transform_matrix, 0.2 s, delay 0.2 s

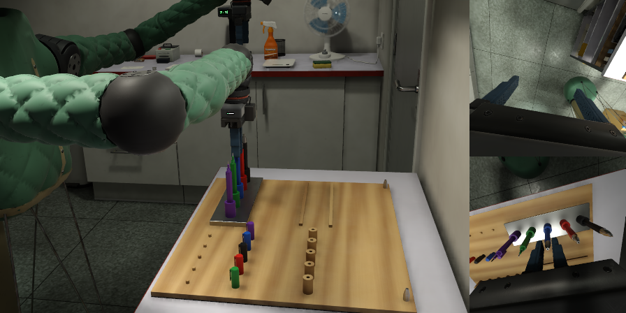R 620 76 146, 0 1 -100, 2 100 1, 17. L 538 692 320, 0 0 -100, 0 -100 0, 110. Base. Camera 842 -1095 555, -18 92 -34, 98 18 -4
right matrix: -1.000 0.016 -0.005 0.620 0.016 1.000 0.005 0.076 0.005 0.005 -1.000 0.146; gripper: 0.017
left matrix: 1.000 0.001 -0.001 0.538 0.001 -1.000 -0.001 0.692 -0.001 0.001 -1.000 0.320; gripper: 0.110
base: 0.000 0.000 0.000

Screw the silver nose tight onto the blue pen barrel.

right matrix: -0.760 -0.650 -0.004 0.620 -0.650 0.760 0.001 0.076 0.002 0.003 -1.000 0.146; gripper: 0.000
left matrix: 1.000 0.001 -0.001 0.538 0.001 -1.000 0.000 0.692 -0.001 0.000 -1.000 0.319
